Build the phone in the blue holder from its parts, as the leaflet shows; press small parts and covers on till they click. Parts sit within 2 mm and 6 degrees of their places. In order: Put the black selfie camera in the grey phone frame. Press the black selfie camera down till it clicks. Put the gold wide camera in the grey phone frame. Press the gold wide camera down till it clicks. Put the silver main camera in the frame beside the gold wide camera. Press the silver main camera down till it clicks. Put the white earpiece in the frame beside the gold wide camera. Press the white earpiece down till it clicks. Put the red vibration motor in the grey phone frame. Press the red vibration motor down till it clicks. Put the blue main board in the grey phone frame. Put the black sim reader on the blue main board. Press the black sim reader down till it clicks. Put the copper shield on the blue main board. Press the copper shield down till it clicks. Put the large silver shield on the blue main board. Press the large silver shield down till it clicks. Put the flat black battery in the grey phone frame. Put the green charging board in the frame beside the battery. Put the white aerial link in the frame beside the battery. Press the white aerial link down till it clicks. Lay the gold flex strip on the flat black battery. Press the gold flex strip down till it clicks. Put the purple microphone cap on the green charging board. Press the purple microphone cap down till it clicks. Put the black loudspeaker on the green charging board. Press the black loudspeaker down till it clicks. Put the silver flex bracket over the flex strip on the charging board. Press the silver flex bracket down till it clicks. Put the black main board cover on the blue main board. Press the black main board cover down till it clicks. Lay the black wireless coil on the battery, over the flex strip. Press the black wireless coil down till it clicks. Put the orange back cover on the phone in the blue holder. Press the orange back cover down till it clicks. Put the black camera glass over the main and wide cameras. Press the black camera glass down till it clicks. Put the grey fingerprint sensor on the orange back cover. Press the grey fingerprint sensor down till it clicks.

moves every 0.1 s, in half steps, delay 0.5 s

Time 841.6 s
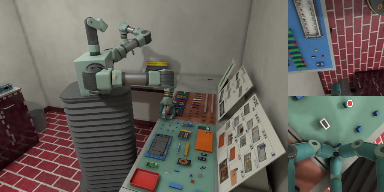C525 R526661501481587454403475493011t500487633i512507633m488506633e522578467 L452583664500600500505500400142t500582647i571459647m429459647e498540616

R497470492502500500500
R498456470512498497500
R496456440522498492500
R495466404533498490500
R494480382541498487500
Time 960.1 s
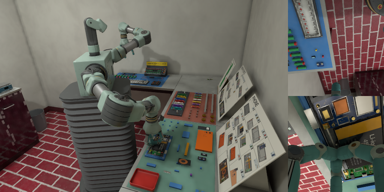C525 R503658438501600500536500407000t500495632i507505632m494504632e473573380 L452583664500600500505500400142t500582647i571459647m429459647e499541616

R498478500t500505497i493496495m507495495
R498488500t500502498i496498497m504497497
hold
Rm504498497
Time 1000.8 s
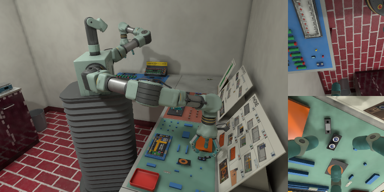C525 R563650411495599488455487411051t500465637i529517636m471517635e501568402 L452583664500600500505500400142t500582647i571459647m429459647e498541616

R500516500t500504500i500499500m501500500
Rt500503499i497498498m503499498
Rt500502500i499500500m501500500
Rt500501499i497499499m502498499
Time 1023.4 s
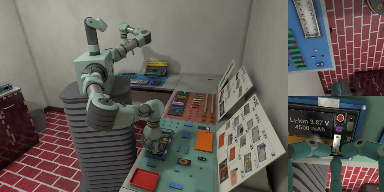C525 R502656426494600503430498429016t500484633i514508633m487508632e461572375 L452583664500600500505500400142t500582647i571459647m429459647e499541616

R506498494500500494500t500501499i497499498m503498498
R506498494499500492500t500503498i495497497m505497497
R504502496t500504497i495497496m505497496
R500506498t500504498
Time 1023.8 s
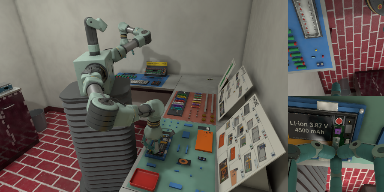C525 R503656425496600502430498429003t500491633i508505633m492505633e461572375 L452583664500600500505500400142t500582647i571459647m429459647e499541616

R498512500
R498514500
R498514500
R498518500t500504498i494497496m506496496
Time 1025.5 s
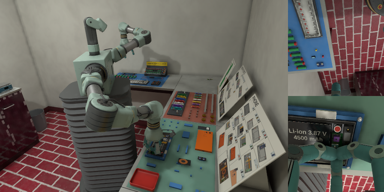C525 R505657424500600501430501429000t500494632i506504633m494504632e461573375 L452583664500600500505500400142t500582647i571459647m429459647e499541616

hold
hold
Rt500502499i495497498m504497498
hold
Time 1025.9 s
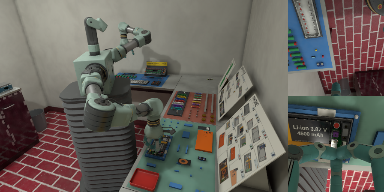C525 R505653424501600501430501429000t500494632i506504633m494504633e459572374 L452583664500600500505500400142t500582647i571459647m429459647e499541616

R500498502t500501498i496498497m504498497
R511498509498496500500t500495500i502502499m498501499
R525498518498492500500t500482502i514509500m486508500
R548498533500488500500t500477502i521513501m478513501
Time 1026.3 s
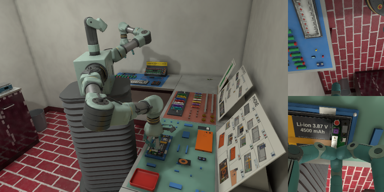C525 R505651424500600501430501429000t500493633i506504634m494504634e458571374 L452583664500600500505500400142t500582647i571459647m429459647e499541616

R569500545500486500500t500479501i520511501m480512501e589490536
R588500558500484500500t500489499i512506500m488507500e606488553
R599500565500484500500t500496499e615488564
R605500569500482500500
R607498571500480498500
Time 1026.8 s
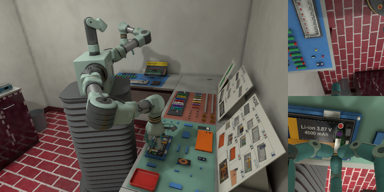C525 R507651425500600500431500427016t500482634i513508634m488508633e461571375 L452583664500600500505500400142t500582647i571459647m429459647e499541616

R607498573500478498500
R607498573502478498500
R607498571502480498500
R607500571502480498500
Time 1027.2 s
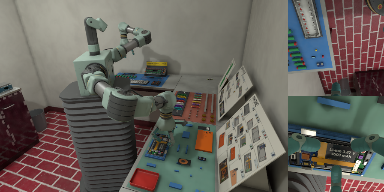C525 R522651435500600500438500421050t500467634i528516634m472517634e477569382 L452583664500600500505500400142t500582647i571459647m429459647e499541616

R607500571500480498500
R607498571500480498500
R607498571500482500500
R605500569500484500500
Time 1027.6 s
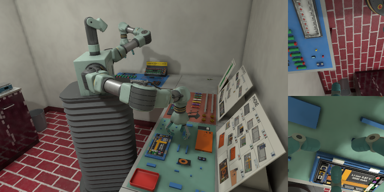C525 R541651447500600500449500414050t500467634i529516634m472517634e495569396 L452583664500600500505500400142t500582647i571459647m429459647e499541616

R597502563500486498500
R586504554500488498500
R559512538
R532520522
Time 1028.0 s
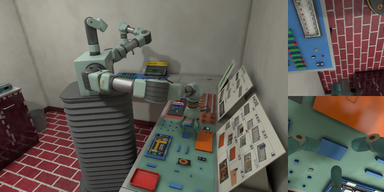C525 R560652459500600500459500409050t500467634i529516634m472517634e508570412 L452583664500600500505500400142t500582647i571459647m429459647e498541616

R511516507
hold
hold
R498498498
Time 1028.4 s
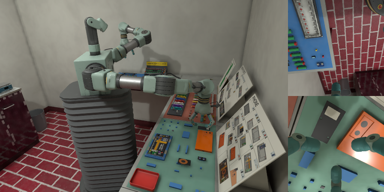C525 R575652469499600500466500406050t500467634i529516634m472517634e518573433 L452583664500600500505500400142t500582647i571459647m429459647e498541616

hold
hold
hold
hold
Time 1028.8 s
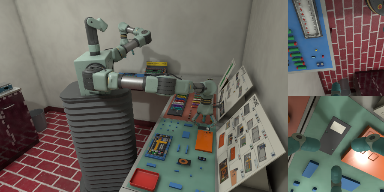C525 R580655472499600500468500405050t500467634i529516634m472517634e520576440 L452583664500600500505500400142t500582647i571459647m429459647e498541616

R496498496
R496498494
hold
hold
hold
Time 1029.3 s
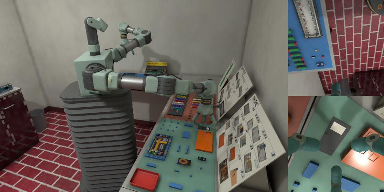C525 R580655472500600500468500405050t500467634i529516634m472517634e520576440 L452583664500600500505500400142t500582647i571459647m429459647e498541616

R498492498t500499502i504502504m496502505
R498484498502498500500t500493510i510506513m489506513
R498476498504482506500t500487513i511506512
R498472498507466514500t500489509
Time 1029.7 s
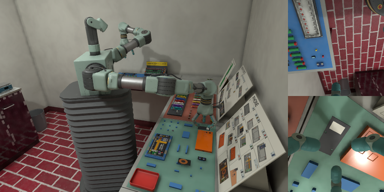C525 R580655471500600500468500405050t500467634i529516634m472517634e520576440 L452583664500600500505500400142t500582647i571459647m429459647e498541616

R500472502509456517500m498501502
R502474504511454519500
R502478506511456517500
R502486506509462515500
R498492506509472509500e497550631
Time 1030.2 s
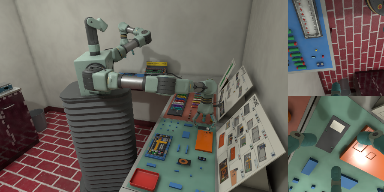C525 R580653471498600501472501404073t500457645i539522646m461523646e520575440 L452583664500600500505500400142t500582647i571459647m429459647e498541616

R492494507e497544598
hold
hold
hold
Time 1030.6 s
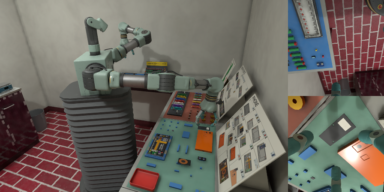C525 R581649472486599505498505400076t500454646i540523647m460523647e521576450 L452583664500600500505500400142t500582647i571459647m429459647e498541616

hold
hold
hold
hold
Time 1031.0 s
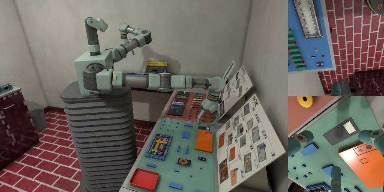C525 R582649474482598507507508401076t500454646i540523647m460523647e521582467 L452583664500600500505500400142t500582647i571459647m429459647e498541616

R491500487494506498500e504476450
R486500477490514497500e508462409
R484500469486518495500e505462399
R484500465483524493500
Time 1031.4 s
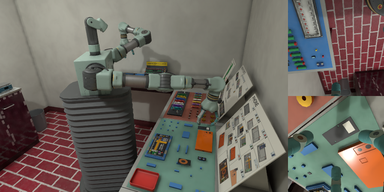C525 R582649473482598507507508401076t500454646i540523647m460523647e521583468 L452583664500600500505500400142t500582647i571459647m429459647e498541616

R483504463479528491500
R483506459477532490500
R483506455477534488500
R485508451477534488500
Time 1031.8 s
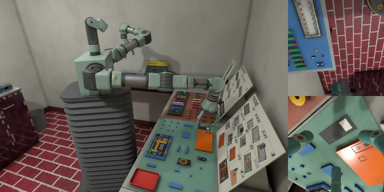C525 R581650471483598504502504400076t500454646i540523647m460523647e522580461 L452583664500600500505500400142t500582647i571459647m429459647e498541616

R485508451475534486500
R487512461481526487500
R490514477487516493500
R495516488
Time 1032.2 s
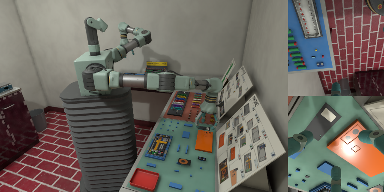C525 R579651465488599494486493401076t500454646i540523647m460523647e521575447 L452583664500600500505500400142t500582647i571459647m429459647e498541616

R496514498
R496512500
R496508498
R496504494
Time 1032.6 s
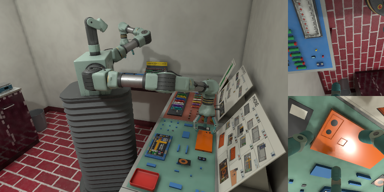C525 R577652458493598484469482407076t500454646i540523647m460523647e520573440 L452583664500600500505500400142t500582647i571459647m429459647e498541616

R495500490
R493498486
R493498484
R491496483
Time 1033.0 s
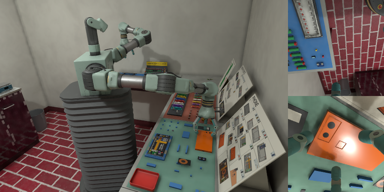C525 R577655456493598482466481408076t500454646i540523647m460523647e520574440 L452583664500600500505500400142t500582647i571459647m429459647e498541616

R491496485
R493496486
hold
R498496498
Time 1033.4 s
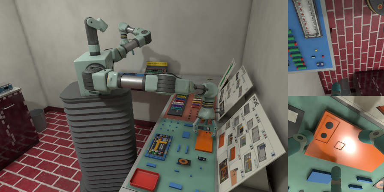C525 R577656455493598482466481408077t500454646i540523647m460523647e519575439 L452583664500600500505500400142t500582647i571459647m429459647e498541616

R498494504
R499488508
R501480510t500501500i499500500m501499500
R504484528506500498500t500508494i492496492m508495492
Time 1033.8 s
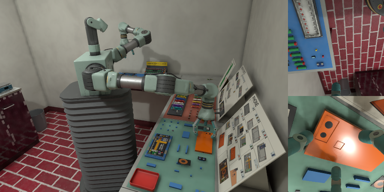C525 R576656453494598482466481408077t500454646i540523647m460523647e519574436 L452583664500600500505500400142t500582647i571459647m429459647e498541616

R510498553516498495500t500512490i489494488m510494488
R511512573524496492500t500511490i492495491m506496493
R513518573525496490500t500505499i497498500m503498500
R510514561522498492500t500498501i499499497m502499497
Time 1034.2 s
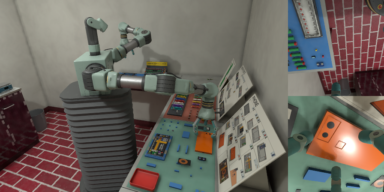C525 R576655454493598482466481408077t500454646i540523647m460523647e519574437 L452583664500600500505500400142t500582647i571459647m429459647e498541616

R507508546516498493500t500499499m502499496
R502504528510500495500t500501496
Rt500503498i499500500m501500500
Rt500503500i495497498m505497498
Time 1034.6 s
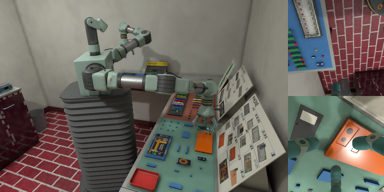C525 R578655463496599490467490406053t500466637i530517637m469518637e519574439 L452583664500600500505500400142t500582647i571459647m429459647e498541616

R496498498502500500500t500501499i499500500m499500500
Rt500501500i497498498m503498498
Rt500499498i503502500m497502500
R498506498m498501500
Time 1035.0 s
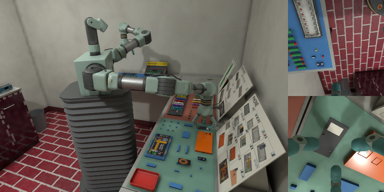C525 R580657471500600499468499405051t500466636i529516634m472516634e520577440 L452583664500600500505500400142t500582647i571459647m429459647e498541616

R500516498
R502526500
R502528500
R500522500
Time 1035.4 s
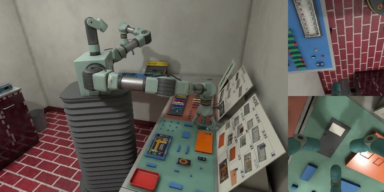C525 R580657471500600500467500405046t500468635i526515633m474515633e520577440 L452583664500600500505500400142t500582647i571459647m429459647e498541616

R498514500
R498508500
hold
hold
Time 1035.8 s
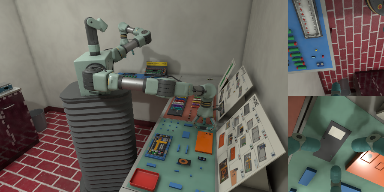C525 R581660471500600500467500406050t500467634i529516633m472516634e520579441 L452583664500600500505500400142t500582647i571459647m429459647e498541616

hold
Ri499499500m501499500
Rt500501500i498499500m502499500
Rt500503499i495497498m505497498
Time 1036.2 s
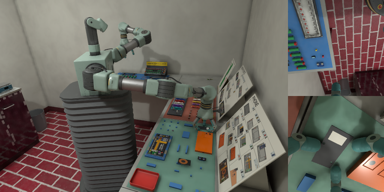C525 R581663472500600500467500405050t500467634i529517633m471517633e520582443 L452583664500600500505500400142t500582647i571459647m429459647e498541616

Rt500504499i494496498m506496498
R496502496t500504499
Rt500503498i497498498m504498498
R496498494t500504499
R496496496i498498499m502498499
R496494496
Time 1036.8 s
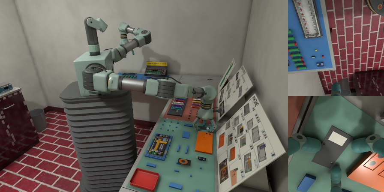C525 R581663472500600500467500405048t500468633i527516633m472516633e520582443 L452583664500600500505500400142t500582647i571459647m429459647e498541616

R496494498
R496492498
R496490498
R496486498
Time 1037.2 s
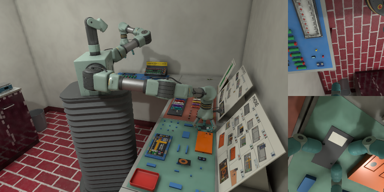C525 R581663472500600500468500405041t500469632i523514631m477514631e520582443 L452583664500600500505500400142t500582647i571459647m429459647e498541616

hold
R498492498
hold
hold
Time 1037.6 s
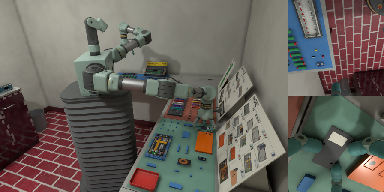C525 R581663472500600500467500405040t500469633i523515631m477515631e520582443 L452583664500600500505500400142t500582647i571459647m429459647e498541616

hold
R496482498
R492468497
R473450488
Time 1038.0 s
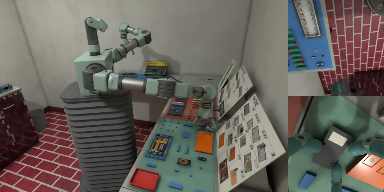C525 R581661472500600500467500405040t500469633i523515631m477515631e520581442 L452583664500600500505500400142t500582647i571459647m429459647e498541616

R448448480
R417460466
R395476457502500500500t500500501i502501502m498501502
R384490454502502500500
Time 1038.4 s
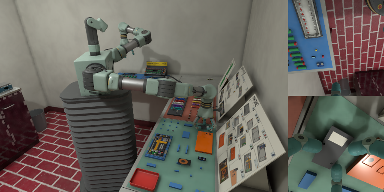C525 R581660472500600500467500405040t500469633i523515631m478515631e520580442 L452583664500600500505500400142t500582647i571459647m429459647e498541616

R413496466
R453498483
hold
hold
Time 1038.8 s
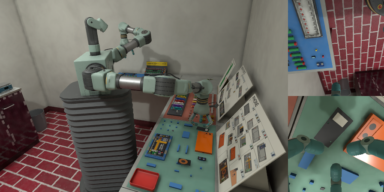C525 R572653468501600500467500405036t500473631i522513631m478513631e517573432 L452583664500600500505500400142t500582647i571459647m429459647e498541616

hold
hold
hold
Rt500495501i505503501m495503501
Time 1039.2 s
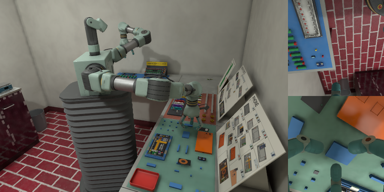C525 R559652463501600501467501406039t500473633i524514633m476514633e510570416 L451583664500600500505500400142t500582647i571459647m429459647e498541616

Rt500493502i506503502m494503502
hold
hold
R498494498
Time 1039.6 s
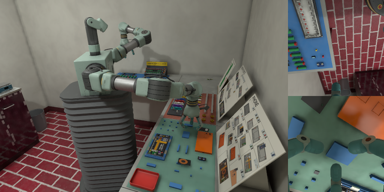C525 R559652463501600501467501406039t500473633i524514633m476514633e510570416 L452583664500600500505500400142t500582647i571459647m429459647e498541616

R498484498
R498474498
R498468498
R498470498
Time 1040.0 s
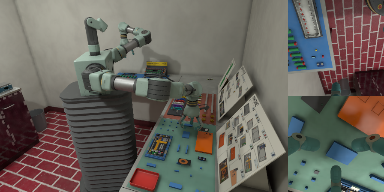C525 R559652463501600501467501406051t500466634i529517634m471517634e510570416 L452583664500600500505500400142t500582647i571459647m429459647e498541616

R496476500
R496484500
hold
hold
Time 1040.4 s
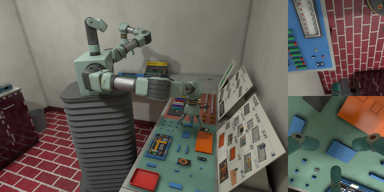C525 R559650463501600501467501406052t500466635i529517635m471517635e510569416 L452583664500600500505500400142t500582647i571459647m429459647e498541616

hold
R502484496t500501499i498499498m502499498
R505468492500504500500t500503498i498499499m502499499
R517446483500518500500t500505497i495497498m505497498
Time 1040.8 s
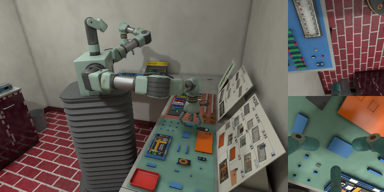C525 R559647464501600501467501406052t500466635i529517635m471517635e510567416 L452583664500600500505500400142t500582647i571459647m429459647e498541616

R526430474500536500500t500501500i498499500m502499500
R534420468500554500500t500503500i496497498m505498498
R536420465500564500500t500499501i501501500m499501500
R530434470500564502500
R523450478498558502500t500499499
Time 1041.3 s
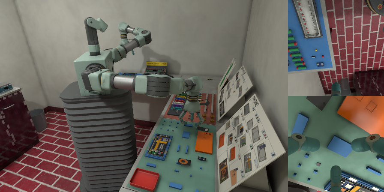C525 R559645463501600501466501406050t500467634i528516633m472516633e510566416 L452583664500600500505500400142t500582647i571459647m429459647e498541616

R511472487498538500500t500500499
R504486494
hold
hold
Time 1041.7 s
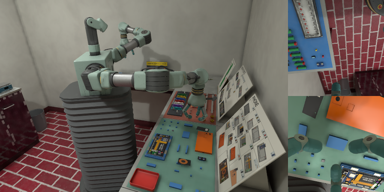C525 R565633458501600501443501418042t500470633i525514632m475514632e509560415 L452583664500600500505500400142t500582647i571459647m429459647e498541616

R498498498500500500500
hold
R498500500500498500500
R502510506500480500500
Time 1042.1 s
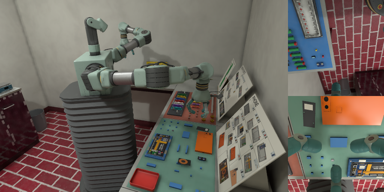C525 R568627456500600500423500436046t500469632i527516633m473516633e509557417 L452583664500600500505500400142t500582647i571459647m429459647e498541616

R511524513500458500500
R524546524500434500500
R534564534500420500500
R543582543500414500500
R548592549500412500500
R546594549502420500500
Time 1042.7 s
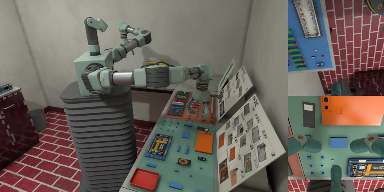C525 R568627456500600500425500434046t500469632i527516633m473516633e510557417 L452583664500600500505500400142t500582647i571459647m429459647e498541616

R539586541502430498500
R526568528502456498500
R513550515500476498500
R502528504
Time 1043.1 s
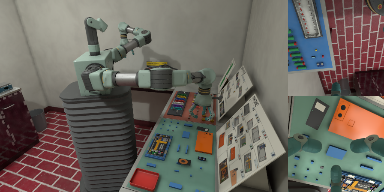C525 R574637461500600500458500409046t500469632i527516633m473516633e514563425 L452583664500600500505500400142t500582647i571459647m429459647e498541616

hold
R498500498
hold
hold
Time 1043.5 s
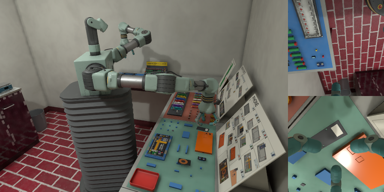C525 R581652469500600500499500400046t500469632i527516633m473516633e519574439 L452583664500600500505500400142t500582647i571459647m429459647e498541616

R490492479494514500500t500497502i504502504m496502504
R485488459486528503500t500493509i512506514m488506514
R480484441480540503500t500486514i512507513m488507513
R480486439478542504500t500489511i509505508
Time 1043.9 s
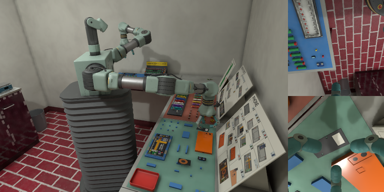C525 R582656469500600500503500400046t500469632i527516633m473516633e520577441 L452583664500600500505500400142t500582647i571459647m429459647e498541616

R478486439478544504500m497502502
R480486443480540501500
R485496459486528501500
R490506477492514501500t500499499
